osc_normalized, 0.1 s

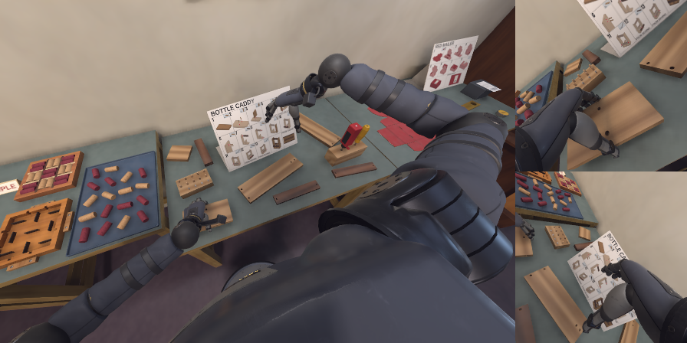R 471 -361 316, 0 0 -100, 88 48 0, 96, tips 15 -12 123, 21 106 124, 4 106 125, -13 107 122, -28 104 102. L 426 11 40, 4 -10 -99, -97 24 -6, 96, tips 16 8 124, 21 -103 125, 3 -102 125, -13 -103 121, -27 -96 106. Base. Head -31 56. Camera 111 -37 720, 48 -29 -83, -52 -85 0

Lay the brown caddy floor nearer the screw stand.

[0.000, 0.000, 0.000, 0.000, 0.000, 0.000, -1.00, 0.000, 0.000, 0.000, 0.000, 0.000, 0.000, 0.000, 0.000, 0.000, 0.000, 0.000, 0.000, 0.000, 0.000, 0.000, 0.010, 0.000, 0.015, 0.000, -0.004, 0.102, -0.69, 0.000, 0.000, 0.000, 0.000, 0.000, 0.000, 0.000, 0.000, 0.000, 0.000, 0.000, 0.000, 0.000, 0.000, 0.000, 0.000, 0.000, 0.000, 0.000, 0.000]
